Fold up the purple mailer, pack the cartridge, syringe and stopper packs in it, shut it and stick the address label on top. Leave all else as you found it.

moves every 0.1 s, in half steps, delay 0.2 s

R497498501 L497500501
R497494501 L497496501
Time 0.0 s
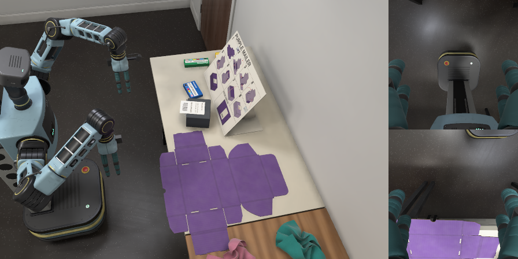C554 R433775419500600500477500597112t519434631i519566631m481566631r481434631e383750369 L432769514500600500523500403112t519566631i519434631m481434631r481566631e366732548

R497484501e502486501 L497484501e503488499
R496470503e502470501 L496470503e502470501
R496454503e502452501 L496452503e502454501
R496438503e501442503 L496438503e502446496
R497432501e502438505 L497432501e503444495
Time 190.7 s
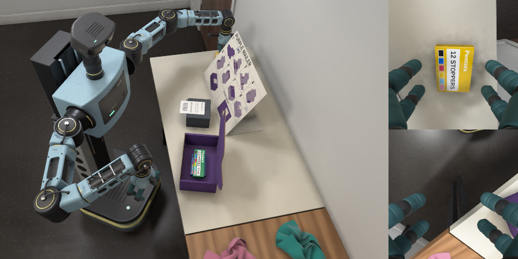C554 R466787393499600500553500584060t519462620i519538620m481538620r481462620e400753361 L551815617500600500499500600076t519546631i519454631m481454631r481546631e477754598

L496522498t500494500i500505500m500505500r500495500
L496520498t500494500i500505500m500505500r500495500
L498516499t500495500i500505500m500505500r500495500
Lt500495500i500505500m500505500r500495500
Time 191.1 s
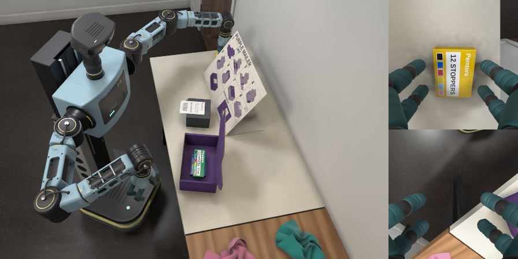C554 R466787393499600500553500584060t519462620i519538620m481538620r481462620e400753361 L551819617500600500500500600063t519539631i519460631m481460631r481540631e477754598

Lt500495500i500505500m500505500r500495500
Lt500495500i500505500m500505500r500495500
Lt500495500i500505500m500505500r500495500
Lt500500501i500501500m500505500r500495500
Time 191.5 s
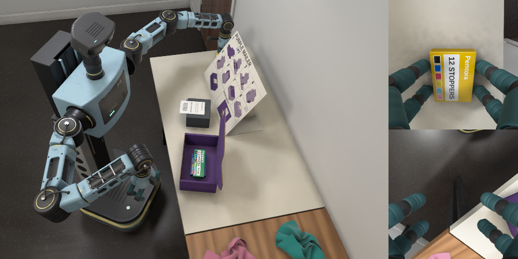C554 R466787393499600500553500584060t519462620i519538620m481538620r481462620e400753361 L551821617500600500500500600052t519533631i519465631m481465631r481535631e477755598

Lt500501500m500499500r500495500
Lt500496499i500506499m500506499r500495499
Lt500489497i500516497m500515497r500486497
Lt500484496i500524494m500524494r500477494
Lt500484497i500525494m500525494r500476494
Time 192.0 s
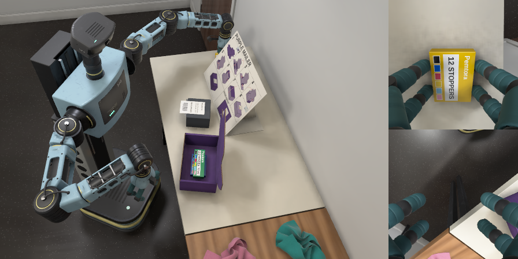C554 R466787393499600500553500584060t519462620i519538620m481538620r481462620e400753361 L551821617500600500500500600049t519531631i519466631m481467631r481532631e477755598

L496494498t500485497
L496486498
L493466496
L488440497
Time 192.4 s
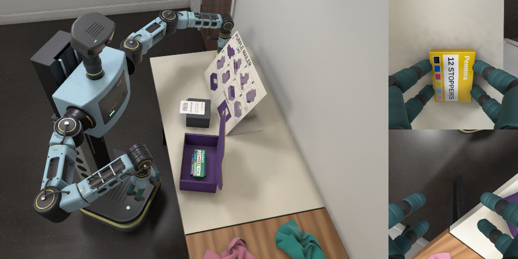C554 R466787393499600500553500584060t519462620i519538620m481538620r481462620e400753361 L551820617500600500500500600045t519529630i519468631m481468631r481530631e477755598

L478412494
L465390490500498500500
L443390484500492500500
L417406478499484502500e423498536
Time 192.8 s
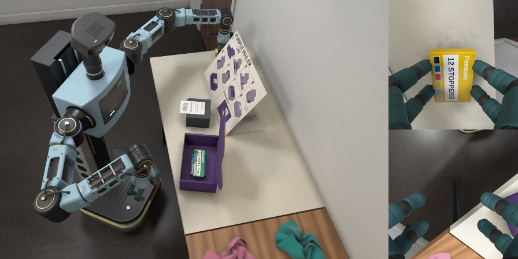C554 R466787393499600500553500584060t519462620i519538620m481538620r481462620e400753361 L549811616501600500500500600045t519529630i519468631m481469631r481530631e474753599

L391432469499474502500
L372458457499466502500
L371474435499460502500
L386486409498456504500
